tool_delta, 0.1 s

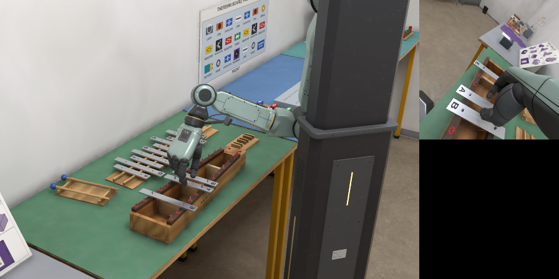R -44 891 1535, 4 99 10, -54 11 -83, 16, tips 20 31 148, 20 78 150, 8 54 76, -14 52 67. Base. Camera 994, 1 44 90, 100 -3 0

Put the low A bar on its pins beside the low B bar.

R492486483500500500502t500500501i500502500m500500502r500498504 B500500500
